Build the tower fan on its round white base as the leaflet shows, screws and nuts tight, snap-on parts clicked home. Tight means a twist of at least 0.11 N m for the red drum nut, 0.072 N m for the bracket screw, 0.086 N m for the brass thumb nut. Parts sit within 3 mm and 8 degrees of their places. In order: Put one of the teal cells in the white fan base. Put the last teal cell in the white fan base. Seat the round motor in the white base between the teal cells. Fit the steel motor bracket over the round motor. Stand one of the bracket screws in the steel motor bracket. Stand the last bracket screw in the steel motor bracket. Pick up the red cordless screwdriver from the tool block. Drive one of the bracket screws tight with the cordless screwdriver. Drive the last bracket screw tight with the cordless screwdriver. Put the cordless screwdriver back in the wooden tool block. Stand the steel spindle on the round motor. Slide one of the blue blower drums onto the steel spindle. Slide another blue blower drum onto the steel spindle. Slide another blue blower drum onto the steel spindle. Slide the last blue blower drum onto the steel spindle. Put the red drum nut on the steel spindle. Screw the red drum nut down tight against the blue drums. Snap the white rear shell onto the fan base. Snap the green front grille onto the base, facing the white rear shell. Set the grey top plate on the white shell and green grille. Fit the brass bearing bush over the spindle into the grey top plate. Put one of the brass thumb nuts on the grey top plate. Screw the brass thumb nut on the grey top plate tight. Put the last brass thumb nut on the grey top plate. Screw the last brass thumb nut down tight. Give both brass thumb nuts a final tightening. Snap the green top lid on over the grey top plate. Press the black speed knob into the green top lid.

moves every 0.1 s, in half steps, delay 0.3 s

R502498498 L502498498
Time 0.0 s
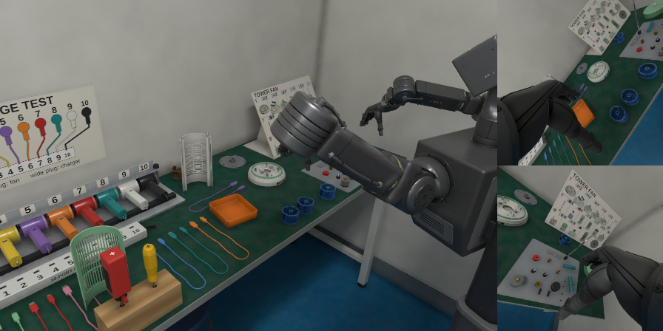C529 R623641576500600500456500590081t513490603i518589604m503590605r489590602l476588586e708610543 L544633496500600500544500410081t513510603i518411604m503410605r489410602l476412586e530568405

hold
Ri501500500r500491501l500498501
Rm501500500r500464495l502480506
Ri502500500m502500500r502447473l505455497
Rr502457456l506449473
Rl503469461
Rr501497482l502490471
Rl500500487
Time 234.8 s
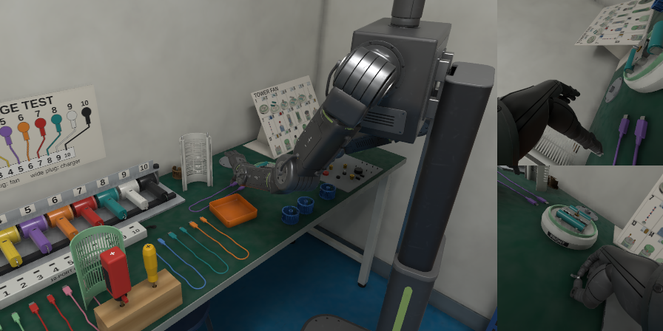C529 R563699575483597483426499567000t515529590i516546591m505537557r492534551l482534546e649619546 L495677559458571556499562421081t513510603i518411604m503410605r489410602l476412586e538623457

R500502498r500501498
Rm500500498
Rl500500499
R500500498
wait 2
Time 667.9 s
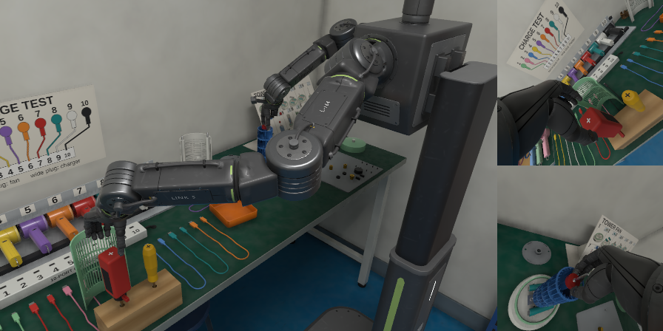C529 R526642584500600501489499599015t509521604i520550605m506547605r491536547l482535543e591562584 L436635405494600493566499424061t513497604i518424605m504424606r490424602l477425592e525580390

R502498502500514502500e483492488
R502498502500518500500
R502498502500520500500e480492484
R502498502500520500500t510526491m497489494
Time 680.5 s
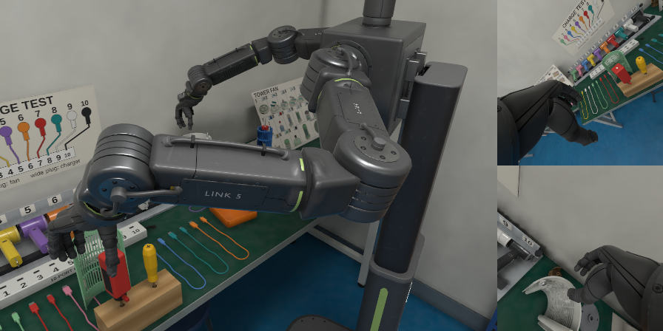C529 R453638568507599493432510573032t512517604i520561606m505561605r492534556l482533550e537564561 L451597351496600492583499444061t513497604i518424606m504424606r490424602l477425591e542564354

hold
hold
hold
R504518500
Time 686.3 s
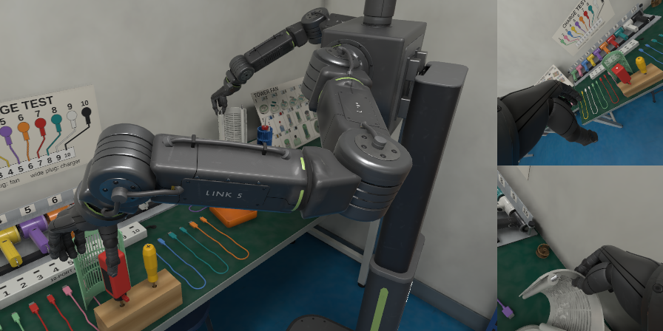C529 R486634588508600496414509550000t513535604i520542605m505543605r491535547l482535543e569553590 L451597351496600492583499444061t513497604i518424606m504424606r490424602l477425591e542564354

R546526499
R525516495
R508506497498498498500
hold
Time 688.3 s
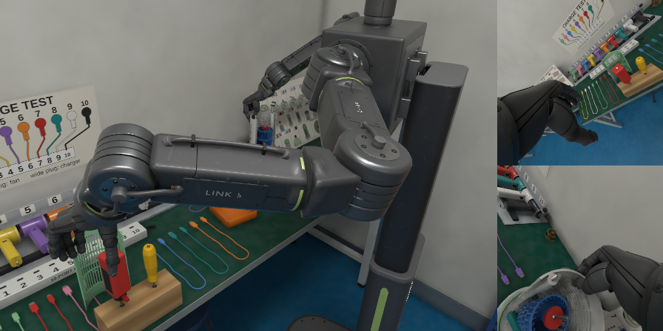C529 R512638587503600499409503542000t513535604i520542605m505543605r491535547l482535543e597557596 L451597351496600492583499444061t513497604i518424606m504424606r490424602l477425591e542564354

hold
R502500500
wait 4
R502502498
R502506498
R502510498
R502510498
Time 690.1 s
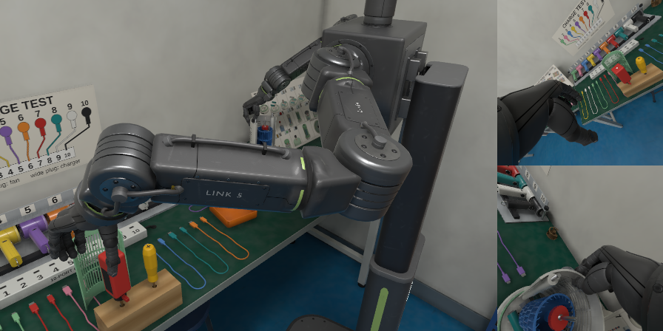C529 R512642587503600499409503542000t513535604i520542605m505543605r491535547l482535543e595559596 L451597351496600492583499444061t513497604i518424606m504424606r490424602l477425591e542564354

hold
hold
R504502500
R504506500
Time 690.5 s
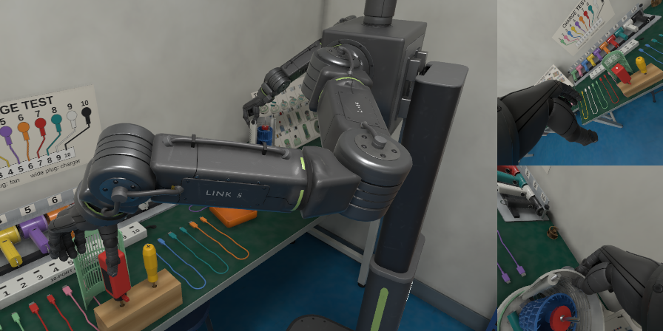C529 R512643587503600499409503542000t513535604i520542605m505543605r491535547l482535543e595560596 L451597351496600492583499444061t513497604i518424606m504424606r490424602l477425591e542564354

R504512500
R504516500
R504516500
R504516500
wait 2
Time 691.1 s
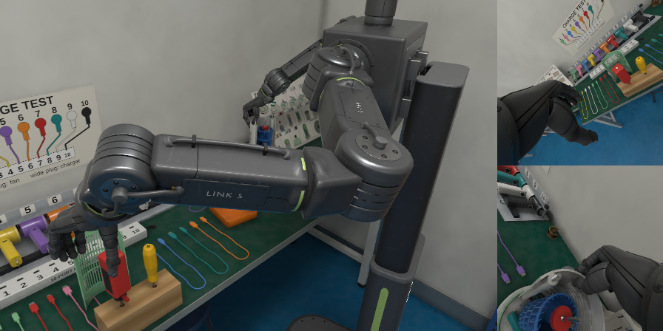C529 R512644587502600499409503542000t512534604i520542605m505543604r491535547l482535543e595561596 L451597350496600492583499444061t513497604i518424606m504424606r490424602l477425591e542564354

R504510500m498480487r500501500
R504506500
R504500500
R504496500
R504494500
R504494500
hold
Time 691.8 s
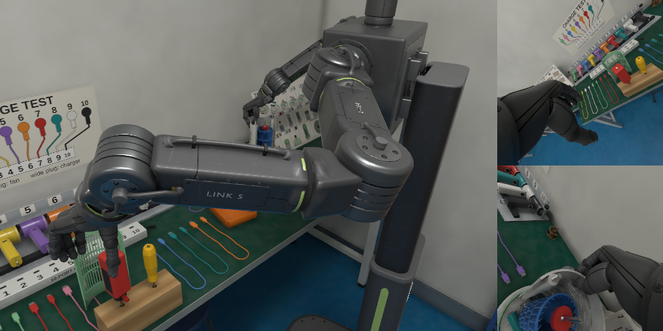C529 R512644587502600499409503542000t512534604i520542605m505543605r491536547l482535543e595561596 L451597350496600492583499444061t513497604i518424606m504424606r490424602l477425591e542564354

hold
R504496500
R504500500
hold
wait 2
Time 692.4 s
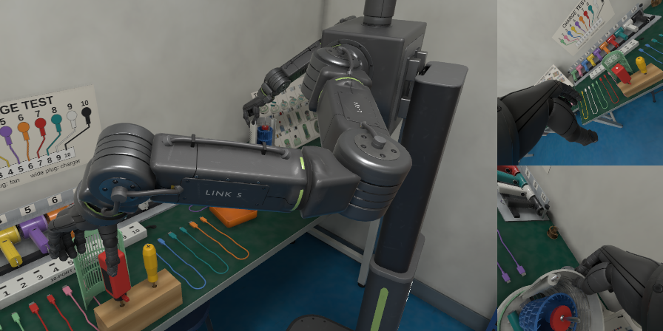C529 R512644587503600499409503542000t512534604i520542605m505543605r491536547l482535543e595561596 L451597351496600492583499444061t513497604i518424606m504424606r490424602l477425591e542564354

hold
Lt500501500i500498500r500501500
Rm498479485 Lt500505500i501494500m500496500r500515497l500503501
Lt500510500i502489500m501491500r501535483l503527498
Lt500511499i502492500m502488500r502539462l506543481
Lt500508499i501493499r501525459l504535463
Lm501495499r501508475l502514462
Ll499500479
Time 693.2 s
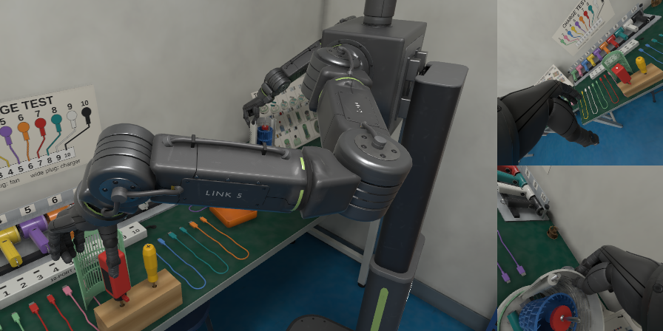C529 R512644587503600499409503542000t512534604i520542605m505543605r491536547l482535543e595561596 L451597351496600492583499444071t513503605i518418606m504420606r490442598l478433593e542564354

Lr500500498l500499494
Lr500500498l501500498
Lr500500497l501500498
hold
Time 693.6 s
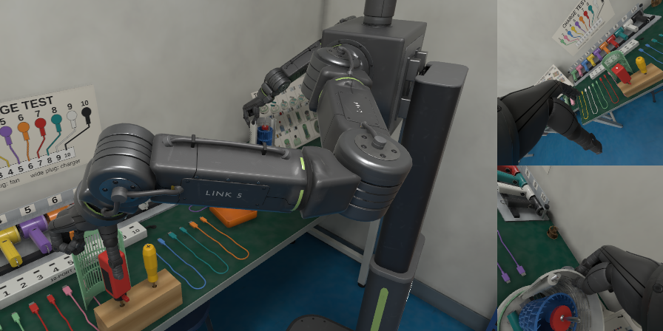C529 R512644587503600499409503542000t512534604i520542605m505543605r491536547l482535543e595561596 L451597351496600492583499444081t513510603i520411604m505411605r491467559l482468553e542564354

Rt503522490i497489495m499489494
Rt501500500i500499500m500499500
Rt500499500i500501500m500501500
Rt500499500i500501500m500501500
Rt500499499i500502499m500502499
Rt500498499i500502499m500502499
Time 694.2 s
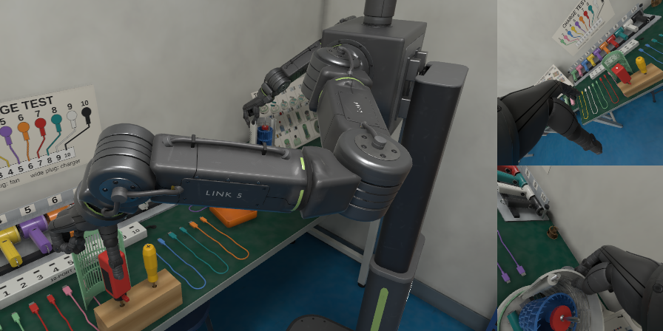C529 R512643587503600499409503542000t513533604i520543606m505544606r491536547l482535543e595561596 L451597351496600492583499444081t513510603i520411604m505410605r491467556l482467550e542564354

R502500500t500492500i499510500m500509500r500500502l500499503
Rt500487501i500516500m500515500r500499503
Ri500512500m500512500r500497504l501498505
Rt500494500r500499505l500500503
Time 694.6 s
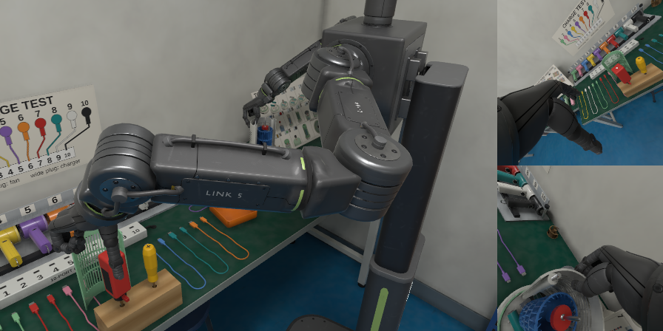C529 R512644587503600499409503542003t513531604i520546605m505546605r491536547l482535543e595561596 L451597351496600492583499444081t513510603i520411604m505410605r491467556l482467550e542564354

Rt500498500l500500502
Rr500501503l500500501
Rr500500502l500500501
hold
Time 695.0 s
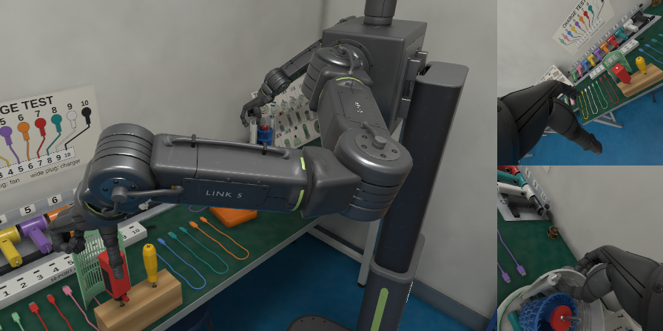C529 R512644587503600499409503542027t512520604i520559605m505560605r492534552l482534547e595561596 L451597351496600492583499444081t513510603i520411604m505410605r491467556l482467550e542564354

Rl500500501
hold
R502490500
R504476500
R504456500
R504436500e518464504
R502436500
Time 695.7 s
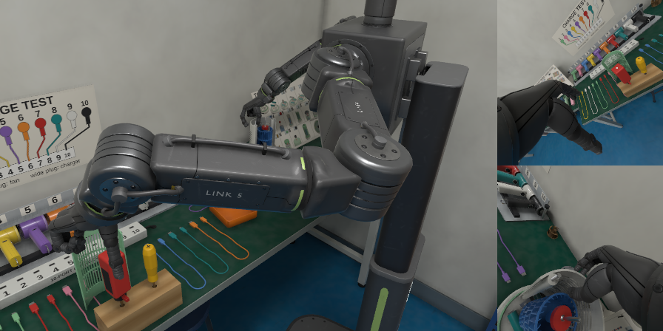C529 R512644587503600499409503542028t513519604i520559605m505560605r492534555l481534549e595561596 L451597351496600492583499444081t513510603i520411604m505410605r491467556l482467550e542564354

R502456500
hold
hold
hold
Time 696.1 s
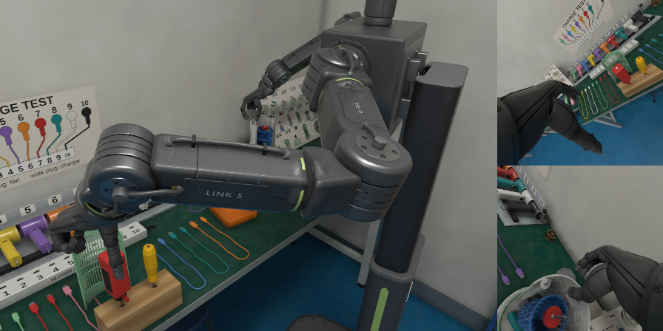C529 R512635587503600499409503542028t513519604i520559605m505560605r492534555l481534549e597556596 L451597351496600492583499444081t513510603i520411604m505410605r491467556l482467550e542564354

hold
hold
hold
hold
L502496500
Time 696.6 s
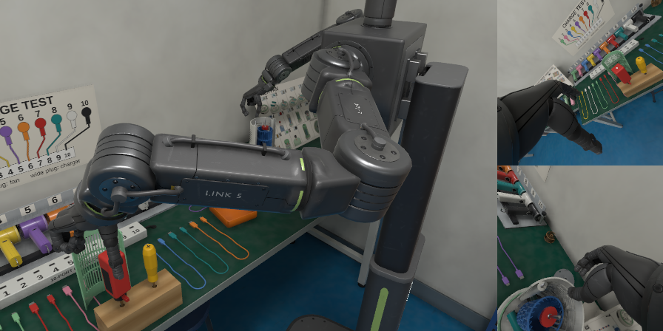C529 R512633587503600499409503542028t513519604i520559605m505560605r492534555l481534549e598555596 L451597351496600492583499444081t513510603i520411604m505410605r491467556l482467550e542564354

L496490502496500500500
L481474504492498499500e482478500
L460454511484496500500e460460499
Re498498502 L434436527478494499500e441440503
Re500500502 L412426550474492501500e418432509
Re500500502 L389428584473494503500e397432520
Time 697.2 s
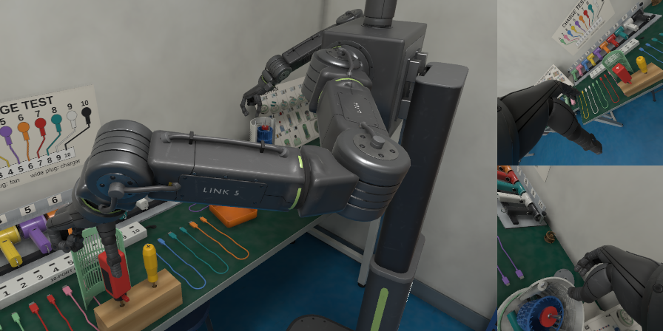C529 R512633587503600499409503542028t513519604i520559605m505560605r492534555l481534549e598555596 L450596351497599490583497444081t513510603i520411604m505410605r491467556l482467550e541563354

L373444620477494503500e375444536
L367472654483496504500e365466549
L372508682493496505500e362490562
L388546700504496502500
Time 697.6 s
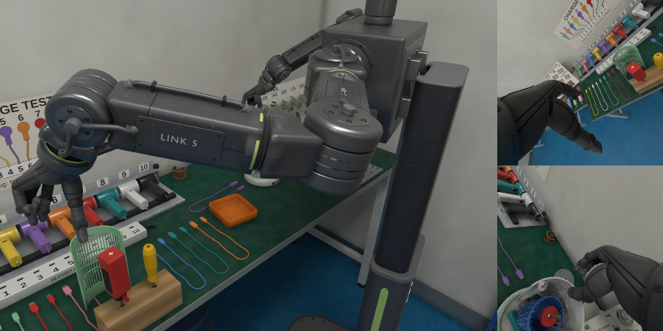C529 R512633587503600499409503542028t513519604i520559605m505560605r492534555l481534549e598554596 L437585357497597477585490448081t513510603i520411604m506410605r491467556l482467550e529553355

L412582703514494500500
L437608694523490497500
L462622673527486493500
L485626645529482491500e445572556
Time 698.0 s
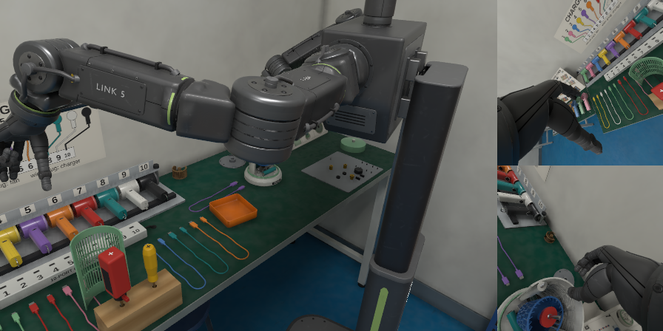C529 R512633587503600499409503542028t513519604i520559605m505560605r492534555l481534549e598554596 L418582379497596471586487451081t513510603i519411604m506410605r491467556l482467550e507549364

L501618615527480489500e466610550
L511602582525482491500e483608538
L514578548519484492500e497586526
L511548523513488495500
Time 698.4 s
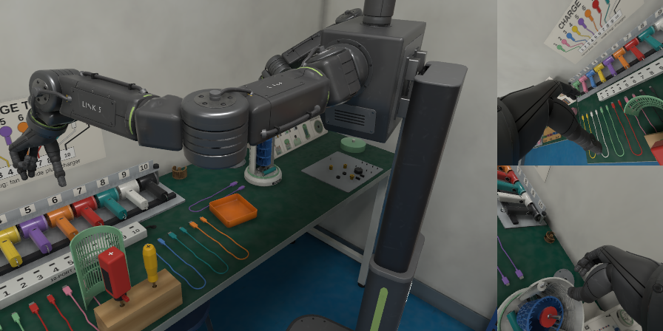C529 R512633587503600499409503542028t513519604i520559605m505560605r492534555l481534549e598554596 L407602413503599483589490455081t513510603i520411604m506410605r491467556l482467550e493558374

hold
hold
hold
hold
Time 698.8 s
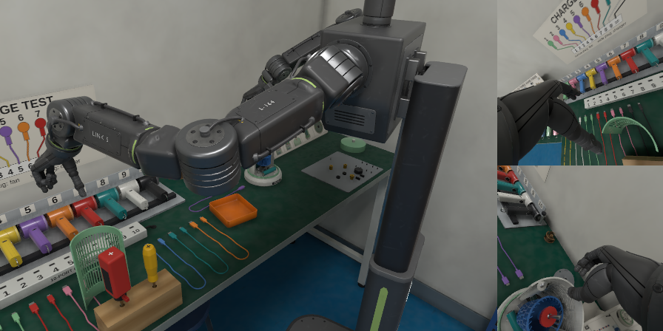C529 R512633587503600499409503542028t513519604i520559605m505560605r492534555l481534549e598554596 L408616424508600495592490462081t513510603i520411604m506410605r491467556l482467550e491572379

hold
hold
hold
L504498498
L504498496
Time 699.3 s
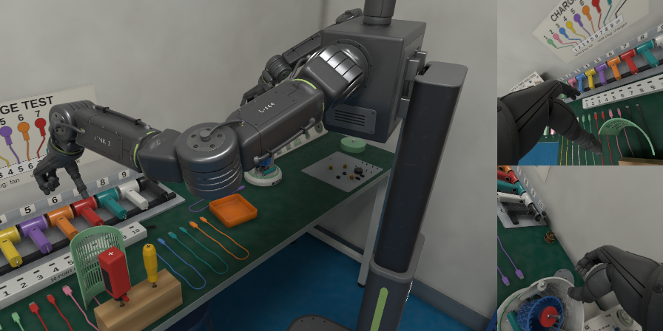C529 R512633587503600499409503542028t513519604i520559605m505560605r492534555l481534549e598554596 L408617425509600497593491463081t513510603i519411604m506410605r491467556l482467550e491573380

hold
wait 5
L502540500t500490501i500508501m500506500
L502580500t500485501i500513501m500511500
L504614500500502500500t500485501i500514501m500513501
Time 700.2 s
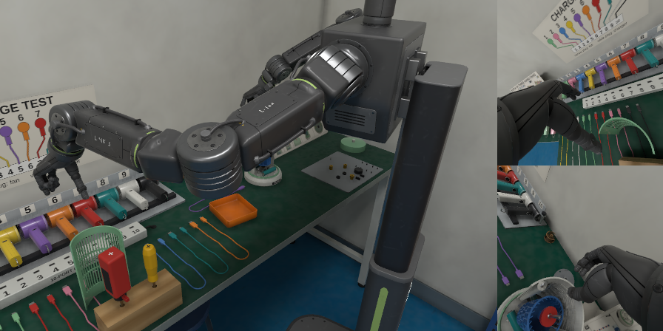C529 R512633587503600499409503542028t513519604i520559605m505560605r492534555l481534549e598554596 L408617424509600497593491463081t513510603i519411604m506410605r491467556l482467550e491573379

L504618500t500488500i501511500m500512500
L504588500t500487500i500511500m500512500
Lt500488500i500511500m500512500
L504518498t500494500i500507500m500511500
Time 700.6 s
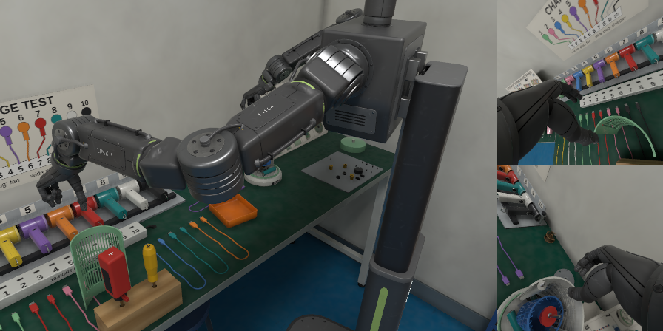C529 R512633587503600499409503542028t513519604i520559605m505560605r492534555l481534549e598554596 L408625424509600497593490463067t513499604i519421605m505418605r491467556l482467550e491577381

Lt500497500i500505500m500505500
Lt500501500i500501500m500501500
Lt501491498i500506499m500504499r500499498l500500499
L502508500t500499500i500502500m500502500r500500499l500500499
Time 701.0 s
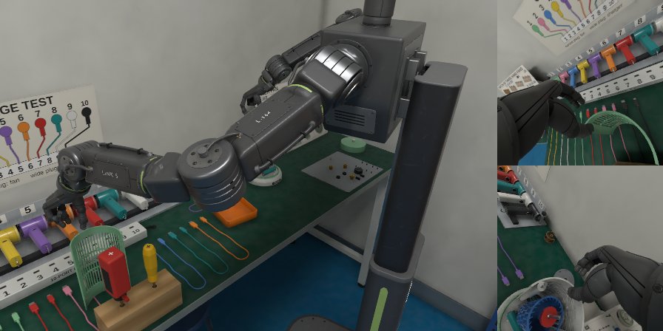C529 R512633587503600499409503542028t513519604i520559605m505560605r492534555l481534549e598554596 L408638424509600497592490463036t513484605i520436606m505435605r491467556l482467550e492581383

L502528500500498500500t501489498i500507499m500507499r500500498
L502544500t499503501i500499500m500500501r500500501l500500501
L502552500m500499500
L502550500
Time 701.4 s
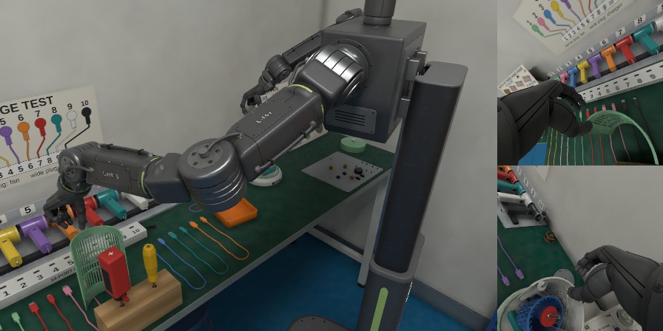C529 R512633587503600499409503542028t513519604i520559605m505560605r492534555l481534549e598554596 L408639424509600496592490463027t513479604i520441605m505440605r492466555l482467550e492582383

L504544500t500502500
L504532500
hold
hold
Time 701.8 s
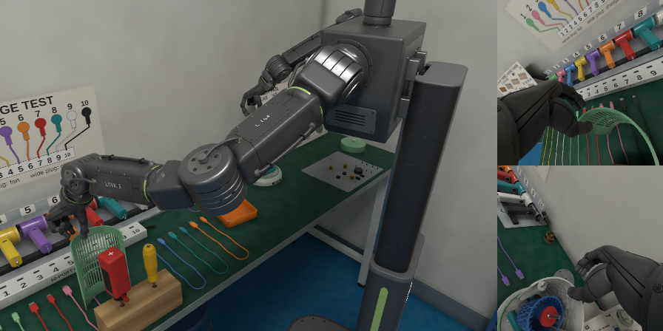C529 R512633587503600499409503542028t513519604i520559605m505560605r492534555l481534549e598554596 L408647424509600497593490463029t512481605i520440605m505440605r492466556l482467550e492585385

hold
hold
Lt500497500i500502500m500502500
Lt500495500i500504500m500505500
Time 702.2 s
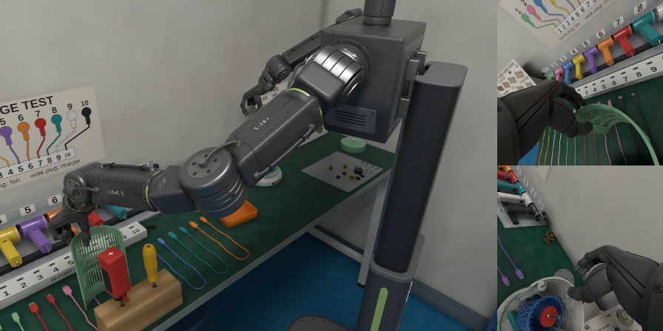C529 R512633587503600499409503542028t513519604i520559605m505560605r492534555l481534549e598554596 L408651424509600497593490463029t513482604i520440605m505440605r492466556l482467550e492587386

Lt500495500i500504500
Lt500496500i500504500m500505500
Lt500496500i500504500m500505500
Lt500496500i500504500m500505500
Lt500496500i500504500m500505500
